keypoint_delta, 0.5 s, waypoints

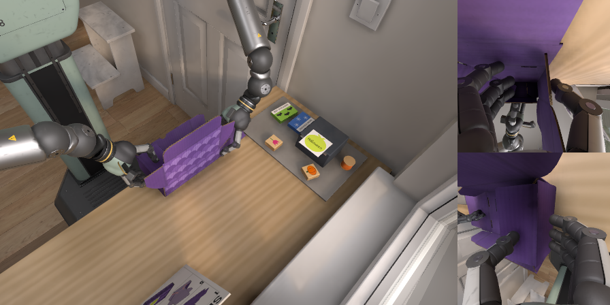R -200 756 450, 50 84 21, -57 50 -65, 44, tips 0 -31 144, 23 31 146, 0 31 147, -23 31 147. L 0 792 563, -55 64 -53, 67 -5 -74, 52, tips 0 33 145, 23 -50 145, 0 -37 147, -23 -38 147. Base. Camera 1608, 4 83 56, 100 -5 0

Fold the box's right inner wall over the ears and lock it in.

R501502501502498502496502496t500499501i500500500m500500500r500500500 L487507511517490481501506498t500510500i500509502m500496500r500497500 B500500500
